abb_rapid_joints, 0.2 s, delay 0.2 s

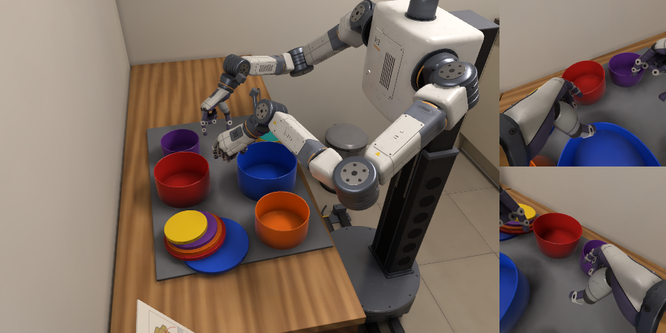R joints 30 40 -29 101 50 -66 32, 590 -197 129, -4 36 -93, 99 10 0, 46, tips 15 5 125, 15 89 126, 6 44 75, -10 40 66, -21 39 59. L joints 64 25 -78 101 35 -68 85, 578 -27 153, 1 -35 -94, -100 -2 0, 45, tips 15 -5 124, 15 -88 125, 6 -43 75, -9 -40 66, -22 -39 60. Torso joints 766. Base. Camera 739 955 935, -17 -75 -64, -97 23 -1
T_ROB_R: MoveAbsJ [30.0,39.5,-28.5,100.8,50.0,-65.6,31.5], vmax, fine, tool0;
T_ROB_R: g_MoveTo 45.9;
T_ROB_R: Set_thumb [15.0,5.3,124.5];
T_ROB_R: Set_index [14.9,88.7,125.6];
T_ROB_R: Set_middle [6.5,43.6,74.6];
T_ROB_R: Set_ring [-9.5,39.9,66.4];
T_ROB_R: Set_little [-21.0,38.8,59.2];
T_ROB_L: MoveAbsJ [64.2,25.1,-77.9,100.6,34.9,-67.8,85.2], vmax, fine, tool0;
T_ROB_L: g_MoveTo 45.4;
T_ROB_L: Set_thumb [14.9,-5.4,124.3];
T_ROB_L: Set_index [14.9,-88.3,125.3];
T_ROB_L: Set_middle [6.2,-43.5,74.6];
T_ROB_L: Set_ring [-9.5,-40.1,65.6];
T_ROB_L: Set_little [-21.6,-38.8,60.0];
Set_torso [766.0];
Set_base [0.0,0.0,0.0];

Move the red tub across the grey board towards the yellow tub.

T_ROB_R: MoveAbsJ [45.1,26.8,-33.6,79.7,45.4,-65.2,28.1], vmax, fine, tool0;
T_ROB_R: g_MoveTo 52.2;
T_ROB_R: Set_thumb [15.0,0.8,124.5];
T_ROB_R: Set_index [14.9,93.0,125.7];
T_ROB_R: Set_middle [6.5,43.6,74.7];
T_ROB_R: Set_ring [-9.6,40.5,66.1];
T_ROB_R: Set_little [-21.5,38.8,58.6];
T_ROB_L: MoveAbsJ [67.8,23.9,-76.2,81.1,43.5,-57.1,71.3], vmax, fine, tool0;
T_ROB_L: g_MoveTo 52.0;
T_ROB_L: Set_thumb [14.9,-0.9,124.3];
T_ROB_L: Set_index [14.8,-92.8,125.3];
T_ROB_L: Set_middle [6.2,-43.5,74.7];
T_ROB_L: Set_ring [-9.5,-40.1,65.7];
T_ROB_L: Set_little [-21.5,-38.8,60.1];
Set_base [0.0,0.1,0.0];
